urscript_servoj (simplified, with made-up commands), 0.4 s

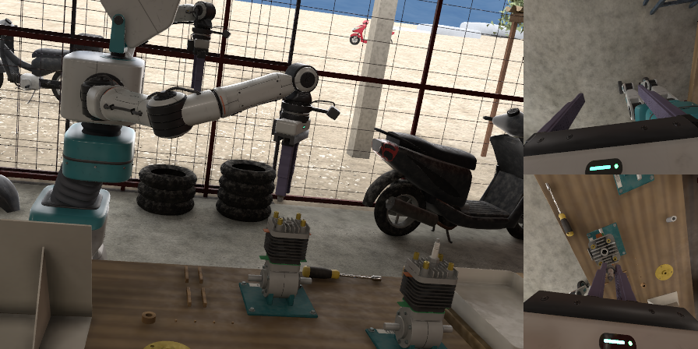R joints 96 61 -74 73 -94 112 -140, 489 -470 291, -1 0 -100, -49 -87 0, 20. L joints -8 127 40 111 -45 99 -139, 324 299 416, 0 0 -100, 0 -100 0, 128. Torso joints 395. Base. Camera 165 -1718 638, 20 95 -24, 97 -18 14
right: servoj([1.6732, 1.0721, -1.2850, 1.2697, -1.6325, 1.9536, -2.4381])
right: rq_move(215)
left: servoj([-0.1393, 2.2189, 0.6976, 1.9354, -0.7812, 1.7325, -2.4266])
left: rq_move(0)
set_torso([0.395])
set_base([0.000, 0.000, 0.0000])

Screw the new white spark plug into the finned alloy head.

right: servoj([1.6639, 1.0077, -1.3812, 1.1953, -1.6235, 1.8411, -2.7186])
right: rq_move(254)
left: servoj([-0.1390, 2.2210, 0.6988, 1.9318, -0.7786, 1.7347, -2.4279])
set_torso([0.394])
set_base([0.000, 0.000, -0.0002])
